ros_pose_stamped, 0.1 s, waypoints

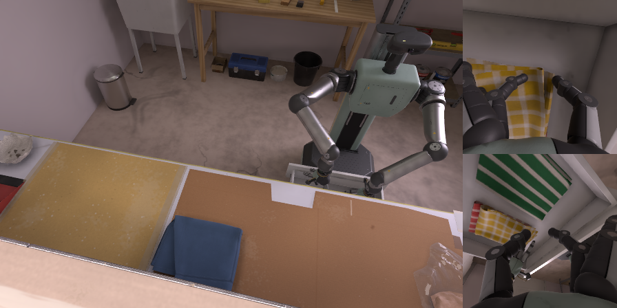R 548 -230 619, -9 11 -99, -76 -65 0, 29, tips 0 -24 145, 23 102 130, 0 22 147, -23 103 129. L 474 51 445, -21 5 -98, -1 100 5, 40, tips 0 30 145, 23 -102 129, 0 -28 147, -23 -99 132. Base. Camera 1456 -526 1979, -59 -13 -79, -22 98 1
right_pose: {position: {x: 0.5483, y: -0.2299, z: 0.6192}, orientation: {x: -0.906, y: 0.418, z: 0.065, w: 0.031}}
right_gripper: {position: 0.0286}
right_thumb: {thumb_x: 0.0000, thumb_y: -0.0244, thumb_z: 0.1453}
right_index: {index_x: 0.0230, index_y: 0.1018, index_z: 0.1300}
right_middle: {middle_x: 0.0000, middle_y: 0.0219, middle_z: 0.1467}
right_ring: {ring_x: -0.0230, ring_y: 0.1026, ring_z: 0.1292}
left_pose: {position: {x: 0.4743, y: 0.0508, z: 0.4450}, orientation: {x: 0.007, y: -0.994, z: -0.025, w: 0.107}}
left_gripper: {position: 0.0405}
left_thumb: {thumb_x: 0.0000, thumb_y: 0.0300, thumb_z: 0.1450}
left_index: {index_x: 0.0230, index_y: -0.1023, index_z: 0.1290}
left_middle: {middle_x: 0.0000, middle_y: -0.0282, middle_z: 0.1469}
left_ring: {ring_x: -0.0230, ring_y: -0.0989, ring_z: 0.1325}
base: {forward: 0.0000, left: 0.0000, turn_left: 0.000}

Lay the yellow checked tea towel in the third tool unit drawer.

right_pose: {position: {x: 0.5485, y: -0.2294, z: 0.6189}, orientation: {x: -0.906, y: 0.418, z: 0.066, w: 0.031}}
right_gripper: {position: 0.0288}
right_thumb: {thumb_x: 0.0000, thumb_y: -0.0242, thumb_z: 0.1453}
right_index: {index_x: 0.0230, index_y: 0.1029, index_z: 0.1289}
right_middle: {middle_x: 0.0000, middle_y: 0.0227, middle_z: 0.1468}
right_ring: {ring_x: -0.0230, ring_y: 0.1021, ring_z: 0.1295}
left_pose: {position: {x: 0.4746, y: 0.0507, z: 0.4452}, orientation: {x: 0.007, y: -0.994, z: -0.025, w: 0.107}}
left_gripper: {position: 0.0411}
left_thumb: {thumb_x: 0.0000, thumb_y: 0.0297, thumb_z: 0.1449}
left_index: {index_x: 0.0230, index_y: -0.1026, index_z: 0.1287}
left_middle: {middle_x: 0.0000, middle_y: -0.0284, middle_z: 0.1469}
left_ring: {ring_x: -0.0230, ring_y: -0.1019, ring_z: 0.1294}
base: {forward: 0.0006, left: -0.0002, turn_left: 0.000}
